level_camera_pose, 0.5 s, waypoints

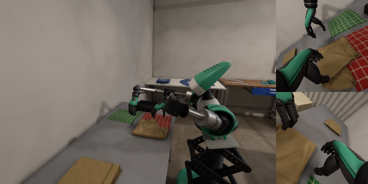R -29 524 1122, 1 100 4, -27 4 -96, 65, tips 15 7 124, 21 87 126, 4 87 126, -12 87 122, -28 90 109. L 168 523 1046, 5 100 2, 99 -5 -11, 65, tips 15 -6 124, 21 -86 125, 4 -86 125, -13 -87 121, -28 -89 109. Base. Camera 681, 0 29 96, 100 1 0
R493631530501600504473504404065t500500500i500500500m500500500r500500500l500500500 L542631512505600502599495489065t500500500i500500500m500500500r500500500l500500500 B500500500

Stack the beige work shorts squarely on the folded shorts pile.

R491636516503599513477513404065l500499500 L540636500510599510587487547065
